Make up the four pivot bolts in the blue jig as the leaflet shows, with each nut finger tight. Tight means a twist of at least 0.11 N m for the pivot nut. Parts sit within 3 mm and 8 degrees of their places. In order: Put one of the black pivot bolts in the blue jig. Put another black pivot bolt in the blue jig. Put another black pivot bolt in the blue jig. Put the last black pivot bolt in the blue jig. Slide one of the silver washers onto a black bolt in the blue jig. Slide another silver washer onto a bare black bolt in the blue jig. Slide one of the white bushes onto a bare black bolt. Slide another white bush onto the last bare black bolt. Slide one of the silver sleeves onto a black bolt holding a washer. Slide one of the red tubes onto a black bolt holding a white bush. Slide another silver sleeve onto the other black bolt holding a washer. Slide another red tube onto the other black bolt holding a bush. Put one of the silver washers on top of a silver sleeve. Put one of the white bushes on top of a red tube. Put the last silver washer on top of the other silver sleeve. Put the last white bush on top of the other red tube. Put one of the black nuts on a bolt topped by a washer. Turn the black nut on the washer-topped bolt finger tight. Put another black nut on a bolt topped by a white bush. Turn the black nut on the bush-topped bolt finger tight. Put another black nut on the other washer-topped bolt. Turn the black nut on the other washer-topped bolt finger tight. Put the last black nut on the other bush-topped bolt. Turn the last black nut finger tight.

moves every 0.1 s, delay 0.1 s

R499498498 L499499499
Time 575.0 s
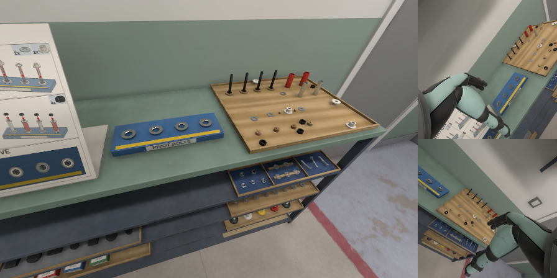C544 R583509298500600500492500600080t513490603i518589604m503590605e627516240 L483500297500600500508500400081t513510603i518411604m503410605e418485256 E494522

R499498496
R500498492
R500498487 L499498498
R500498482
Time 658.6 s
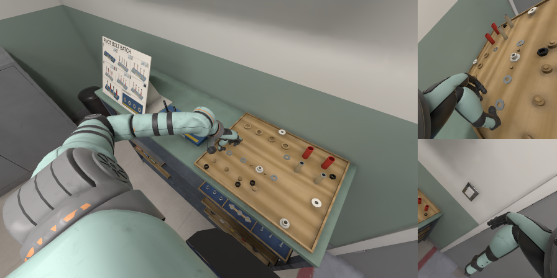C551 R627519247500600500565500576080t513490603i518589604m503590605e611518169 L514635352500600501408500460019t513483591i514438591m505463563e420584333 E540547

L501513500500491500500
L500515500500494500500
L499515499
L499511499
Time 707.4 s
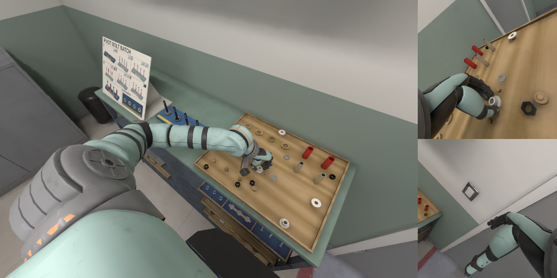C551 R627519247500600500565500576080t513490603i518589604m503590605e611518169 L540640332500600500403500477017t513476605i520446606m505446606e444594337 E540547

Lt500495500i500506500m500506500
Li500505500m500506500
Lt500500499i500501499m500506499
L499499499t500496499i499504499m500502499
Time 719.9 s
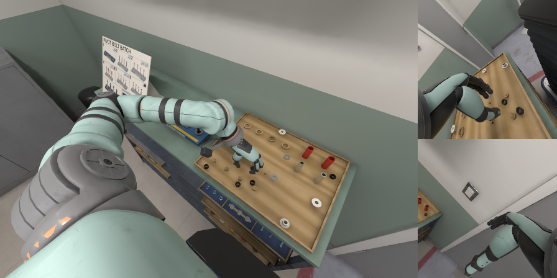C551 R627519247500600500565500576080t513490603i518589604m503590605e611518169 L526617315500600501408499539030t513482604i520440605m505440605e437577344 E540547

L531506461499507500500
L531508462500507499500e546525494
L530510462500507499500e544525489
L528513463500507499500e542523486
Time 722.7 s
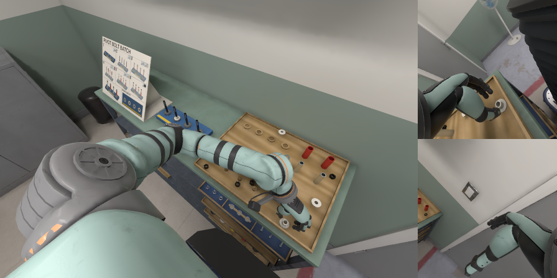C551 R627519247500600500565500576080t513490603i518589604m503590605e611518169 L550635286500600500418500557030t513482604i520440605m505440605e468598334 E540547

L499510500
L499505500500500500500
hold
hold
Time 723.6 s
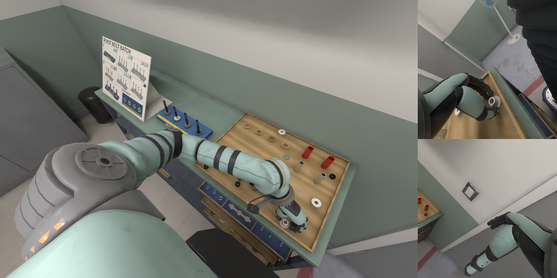C551 R627519247500600500565500576080t513490603i518589604m503590605e611518169 L550640286500600500418500557021t513478604i520443605m505444606e467599333 E540547

Lt500496500i500504500m500506500
Li500504500m500506499
Lt500497500i500504500m500506499
Lt500496500i500504500m500505500
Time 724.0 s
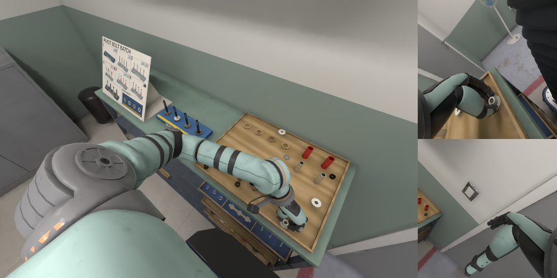C551 R627519247500600500565500576080t513490603i518589604m503590605e611518169 L550640286500600500418500557012t513474604i520448605m505451605e467599333 E540547

Li500505500m500504500
Lt499500500i500502500m499500500
Lt500496499i499502499m500501499
Lt501494498m500502499
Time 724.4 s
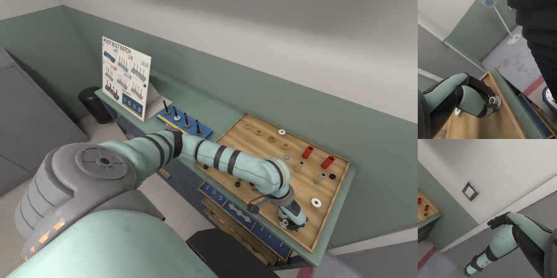C551 R627519247500600500565500576080t513490603i518589604m503590605e611518169 L550640286500600500418500557010t512474605i521450606m505453605e467599333 E540547

Li499502499m500503499
Lt501495499
hold
Lm500502499
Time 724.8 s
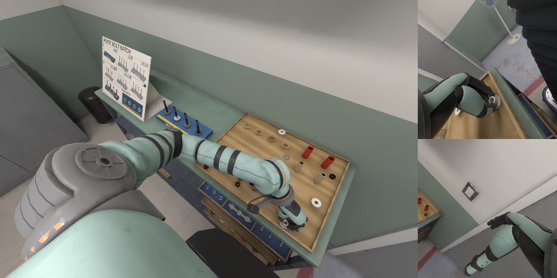C551 R627519247500600500565500576080t513490603i518589604m503590605e611518169 L550640286500600500418500557008t513473604i520449605m505454605e467599333 E540547

hold
hold
Lt500495499
hold
Lt499495499
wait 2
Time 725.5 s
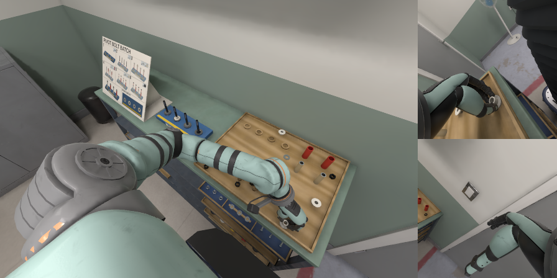C551 R627519247500600500565500576080t513490603i518589604m503590605e611518169 L550640286500600500418500557008t512473605i520449605m505454605e467599333 E540547

hold
hold
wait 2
L498495500
L498491501
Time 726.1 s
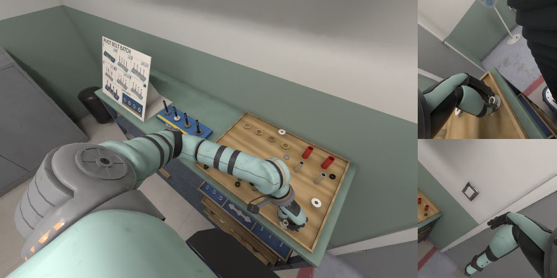C551 R627519247500600500565500576080t513490603i518589604m503590605e611518169 L550639286500600500418500557008t512473605i520449605m505454605e467599333 E540547

L495485506
L489479513
L482476523
L476476531500499500500e471478516
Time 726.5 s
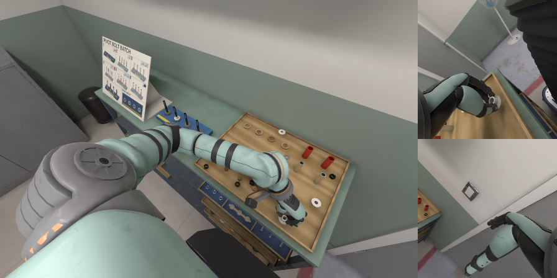C551 R627519247500600500565500576080t513490603i518589604m503590605e610518169 L547632290500600500418500557008t512473605i520450605m505454605e462593339 E540547

L473478534e466477514
L472480535e465475512
L472482537e464474509
L472483537e465473506
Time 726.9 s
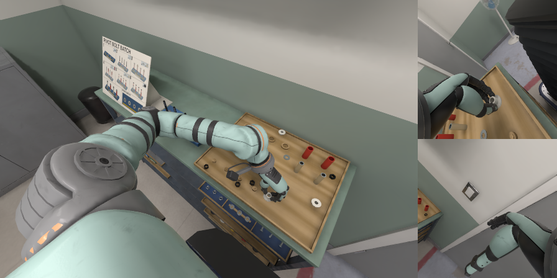C551 R627519247500600500565500576080t513490603i518589604m503590605e611518169 L536623306501600501417500556008t512473605i520449605m505454605e447582344 E540547

L471484537499499501500e466474503
L471485537
L472485537
L471486538
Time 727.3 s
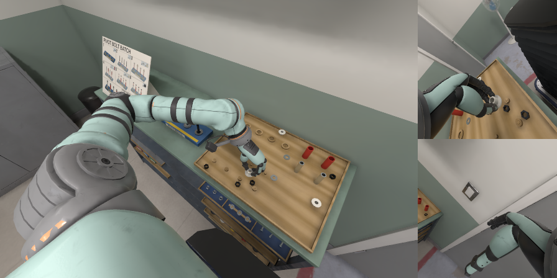C551 R627519247500600500565500576080t513490603i518589604m503590605e611518169 L523616322500600500417500556008t512472605i520449605m505454605e431570344 E540547

L471487538
L471488538
L471489538
L471490537501499500500
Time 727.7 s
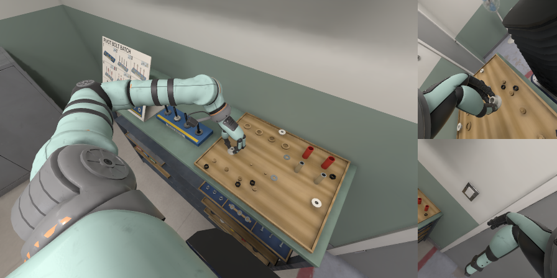C551 R627519247500600500565500576080t513490603i518589604m503590605e611518169 L511611340500600499417501556008t512472605i520449605m505454605e421561341 E540547

L471491538
L471492538
L471493538500500501500
L471495538500499501500
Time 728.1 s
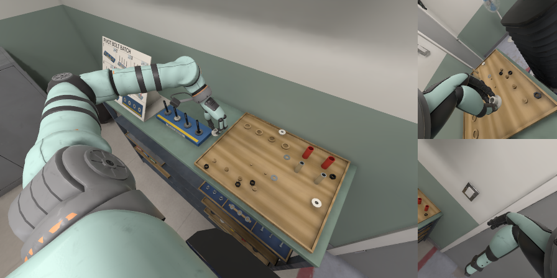C551 R627519247500600500565500576080t513490603i518589604m503590605e611518169 L498607357501600500416501555008t512472605i520449605m505454605e416555339 E540547

L471499538
L472503536
L477509529
L484514520
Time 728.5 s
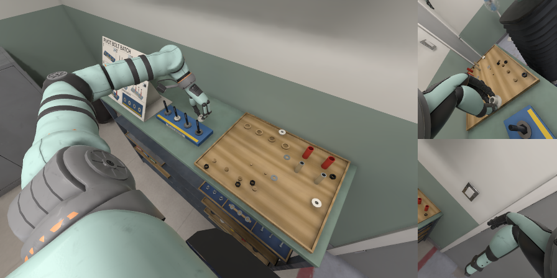C551 R627519247500600500565500576080t513490603i518589604m503590605e611518169 L486608374501600499416501554008t512472605i520449605m505454605e417557339 E540547

L491514510
L497510503
L500504500
L500500498
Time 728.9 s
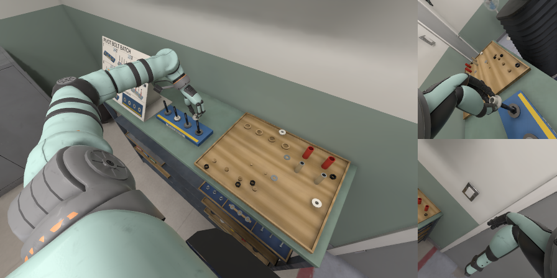C551 R627519247500600500565500576080t513490603i518589604m503590605e611518169 L483614378500600499416500554008t512472605i520449605m505454605e418560339 E540547

hold
hold
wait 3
L501499499
hold
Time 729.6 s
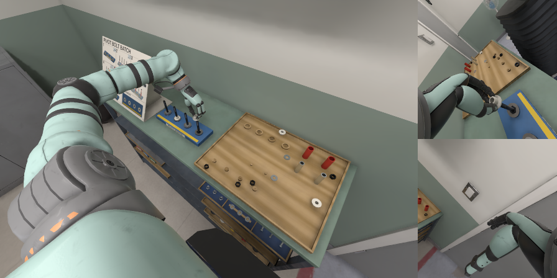C551 R627519247500600500565500576080t513490603i518589604m503590605e611518169 L483614378500600500416500554008t512472605i520449605m505454605e418560339 E540547

hold
hold
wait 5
L500502499
L500505500
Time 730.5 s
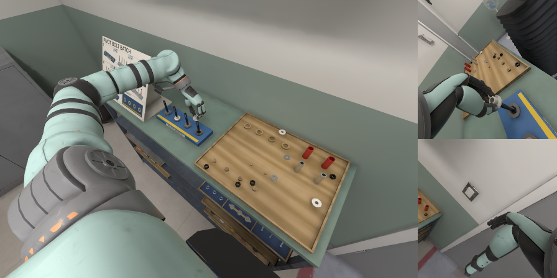C551 R627519247500600500565500576080t513490603i518589604m503590605e611518169 L483615378500600500416500554008t512472605i520449605m505454605e418560340 E540547

L500505500
L500503499
L499502499
L499502499
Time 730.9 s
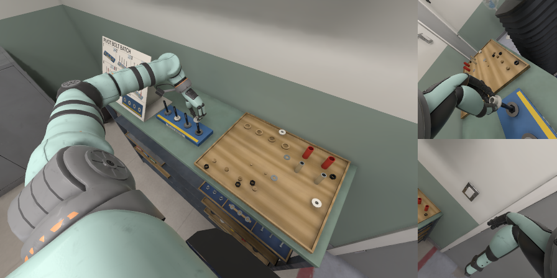C551 R627519247500600500565500576080t513490603i518589604m503590605e611518169 L483617378500600500416500554008t512472605i520449605m505454605e418562340 E540547

L500503499
L500503499
hold
hold
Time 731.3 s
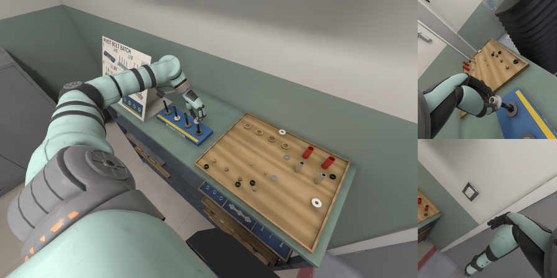C551 R627519247500600500565500576080t513490603i518589604m503590605e611518169 L483619379500600500416500554008t512472605i520449605m505454605e419563340 E540547

hold
L499504499
L499510499
L500516499
L500521499
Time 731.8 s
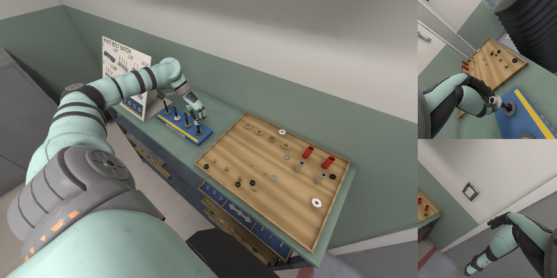C551 R627519247500600500565500576080t513490603i518589604m503590605e611518169 L483622379500600500416500554008t512472605i520449605m505454605e420566340 E540547

L500523499
L499521499
L499515498
L500508498
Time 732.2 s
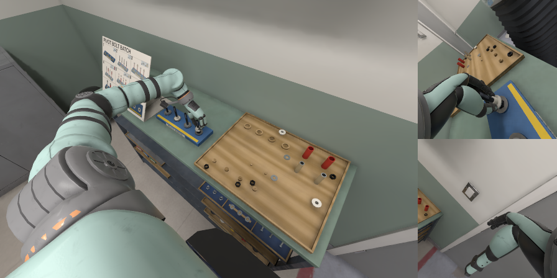C551 R627519247500600500565500576080t513490603i518589604m503590605e611518169 L483632378500600499416500554008t512472605i520449605m505454605e421571339 E540547

L500503499
hold
hold
hold
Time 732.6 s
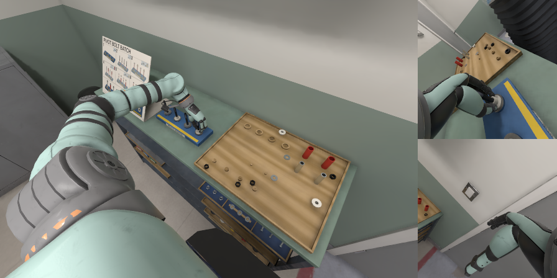C551 R627519247500600500565500576080t513490603i518589604m503590605e611518169 L483634378500600500416500554008t512472605i520449605m505454605e422572339 E540547

Lt501498500i500501500m500501500
Lt500501500i500501500m500501500
Li500499500m500499500
L499498499t500502500i500498500m500498500
Lt500502500i500497500m500497500
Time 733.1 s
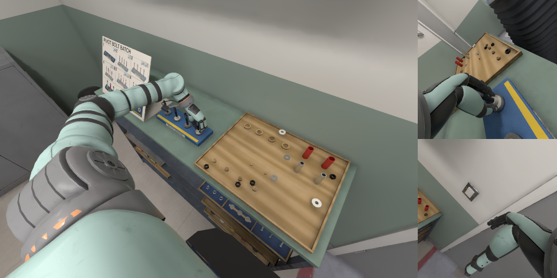C551 R627519247500600500565500576080t513490603i518589604m503590605e611518169 L483634378500600500416500554011t512474605i520448605m505453605e421572339 E540547

Lt500503500i500497500m500496500
Lt500507500i500492500m500489500
Lt501505500i500494500
hold
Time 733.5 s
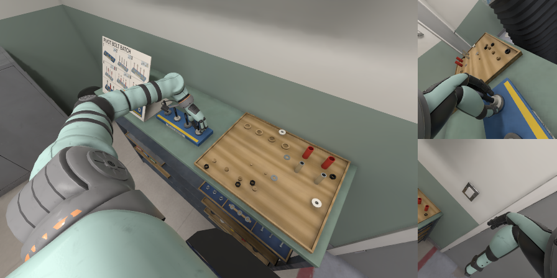C551 R627519247500600500565500576080t513490603i518589604m503590605e611518169 L483634378500600500416500554024t512480605i520442605m505444605e421572339 E540547

hold
hold
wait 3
L500492499t500502500i500499500m500498500
L500484499
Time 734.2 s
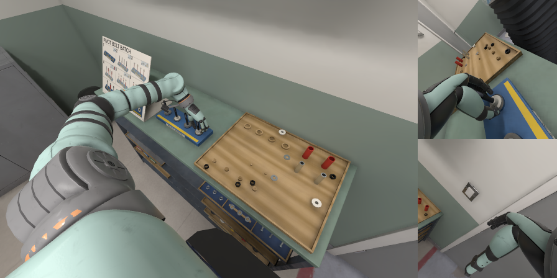C551 R627519247500600500565500576080t513490603i518589604m503590605e611518169 L483634378500600500416500554027t512481605i520441605m505441605e421571339 E540547

L500473499
L501465498
L510464493
L521468487499501500500
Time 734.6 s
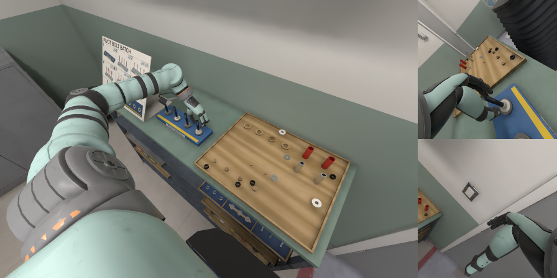C551 R627519247500600500565500576080t513490603i518589604m503590605e611518169 L484622378500600500416500554030t512482605i520440606m505439605e419564340 E540547

L532479482499502500500
L540489478500502500500e516501509
L544494476500502500500
L544495475500503499500
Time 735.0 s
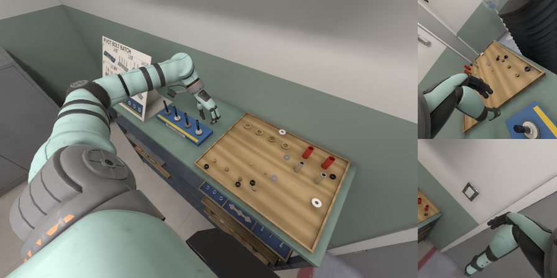C551 R627519247500600500565500576080t513490603i518589604m503590605e611518169 L499614370499600500417499556030t512482605i520440606m505439605e425564343 E540547

L543496475500503499500
L543497475500502499500
L543498475500502499500
L543498475500502499500
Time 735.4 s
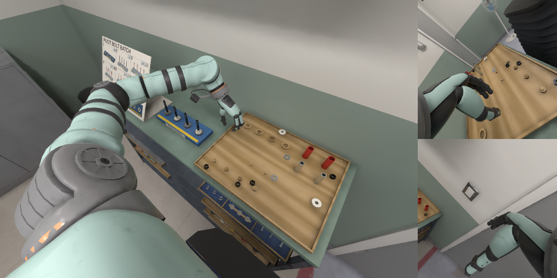C551 R627519247500600500565500576080t513490603i518589604m503590605e611518169 L519613359499600500420500560030t512482605i520440606m505439605e438568347 E540547

L544498476500502499500
L544498476500502499500
L543498475500503500500
L543499475
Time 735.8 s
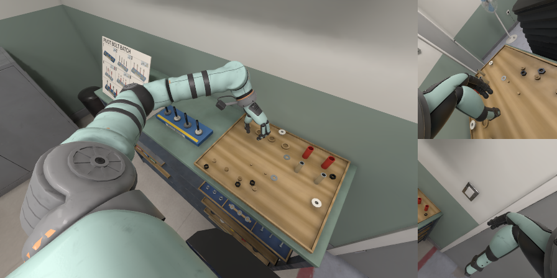C551 R627519247500600500565500576080t513490603i518589604m503590605e611518169 L539613348499600500422500562030t512482605i520440606m505439605e454572349 E540547

L543499476500502499500
L543499476500502499500
L542504476501502499500
L540509477501502499500
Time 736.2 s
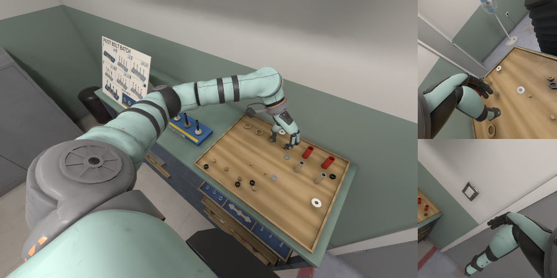C551 R627519247500600500565500576080t513490603i518589604m503590605e611518169 L559614337499600499424500565030t512482605i520440606m505439605e473574346 E540547

L533513481500502499500
L524517486500502499500
L513516492
L503511497
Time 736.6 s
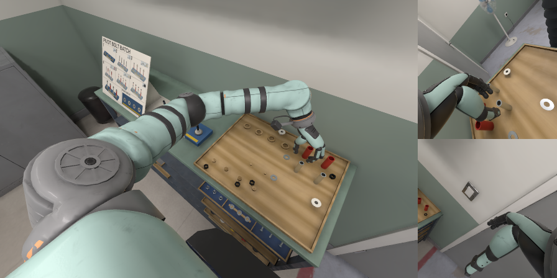C551 R627519247500600500565500576080t513490603i518589604m503590605e610518169 L572621329499600499427500568030t512482605i520440606m505439605e485578341 E540547

L499505500
L498501501
hold
hold
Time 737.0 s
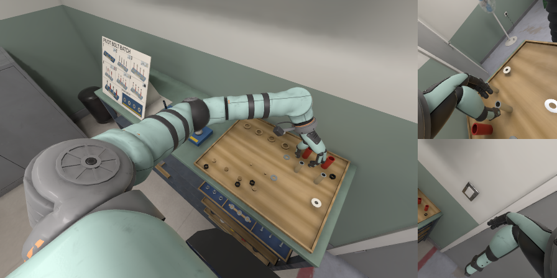C551 R627519247500600500565500576080t513490603i518589604m503590605e610518169 L573623329500600500426500568030t512482605i520440606m505439605e485579341 E540547

hold
hold
L498498500
L497498501
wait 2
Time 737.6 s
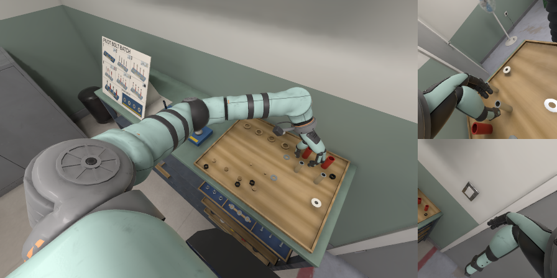C551 R627519247500600500565500576080t513490603i518589604m503590605e610518169 L573623329500600500426500568030t512482605i520440606m505439605e485579341 E540547

hold
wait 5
L499503499
L499508499
L499513500
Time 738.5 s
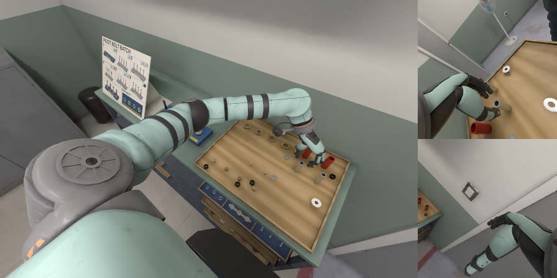C551 R627519247500600500565500576080t513490603i518589604m503590605e610518169 L573625329500600500426500568030t512482605i520440606m505439605e485580340 E540547

L499517500
L499519499
L498520500
L498517500
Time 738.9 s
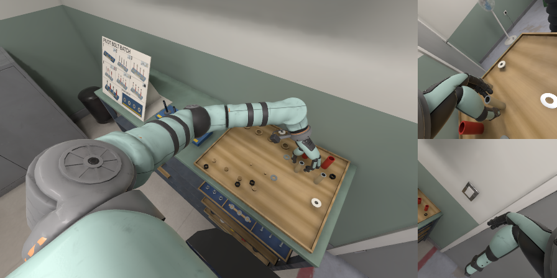C551 R627519247500600500565500576080t513490603i518589604m503590605e610518169 L573634329499600500426500568030t512482605i520440606m505439605e486584338 E540547

L499512499
L499508500
L499503500
L498500500
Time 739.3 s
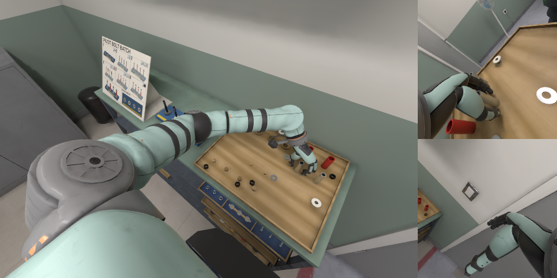C551 R627519247500600500565500576080t513490603i518589604m503590605e610518169 L573639329500600500426500568030t512482605i520440606m505439605e486586336 E540547

hold
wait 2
Lt500493500i500506500m500505500
hold
Li500506500m500505500
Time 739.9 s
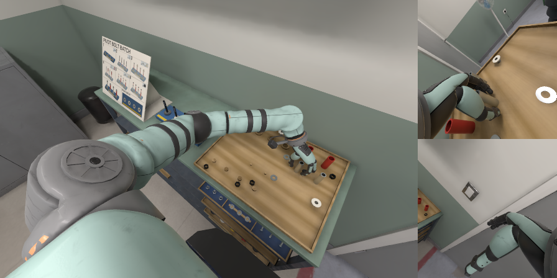C551 R627519247500600500565500576080t513490603i518589604m503590605e610518169 L573639329500600500426500568025t512480605i520442606m505441605e486586336 E540547

Lt500494500i500506500m500505500
Lt500495500i500506500m500505500
Lt500494500i500506500m500505500
Lt500498500i500505500m500506500
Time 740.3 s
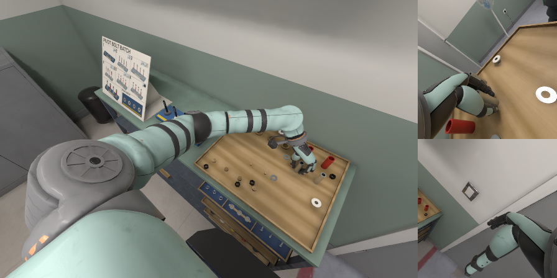C551 R627519247500600500565500576080t513490603i518589604m503590605e610518169 L573639329500600500426500568012t512473605i521449606m505448605e486586336 E540547

Lt500499499i499501499m500505499
Lt501496499i499504499m500501500
Lt501490498i499505499m500501499
hold
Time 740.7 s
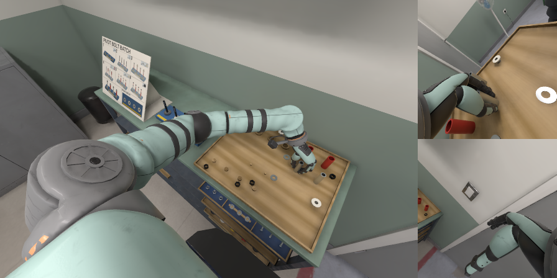C551 R627519247500600500565500576080t513490603i518589604m503590605e610518169 L573639329500600500426500568010t512473605i520451606m505451606e486586336 E540547

Lt501492498
Li499505498m500502499
hold
hold
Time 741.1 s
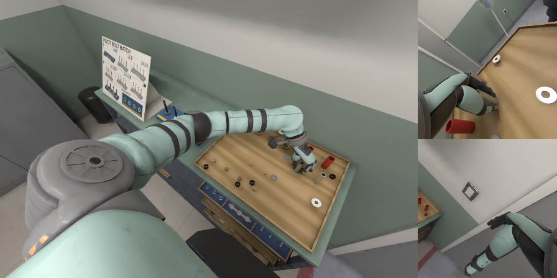C551 R627519247500600500565500576080t513490603i518589604m503590605e610518169 L573639329500600500426500568009t512472605i521451606m505450606e486586336 E540547

Lt502494499i499503499
hold
hold
Lt502494498
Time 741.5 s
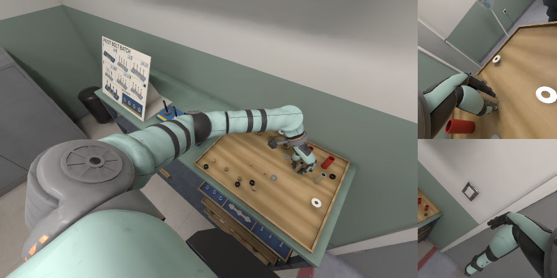C551 R627519247500600500565500576080t513490603i518589604m503590605e610518169 L573639329500600500426500568009t512472605i521450606m505450605e486586336 E540547

hold
Li499503499
hold
hold
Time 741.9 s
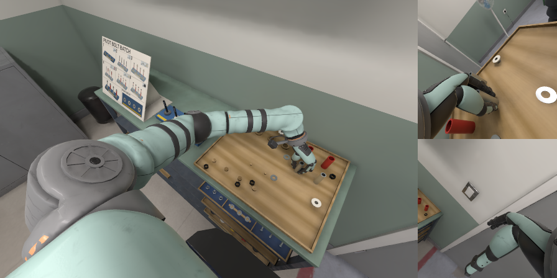C551 R627519247500600500565500576080t513490603i518589604m503590605e610518169 L573639329500600500426500568009t513472605i521450606m505450605e486586336 E540547

hold
L499495499
L499490500
L496481501500499499500
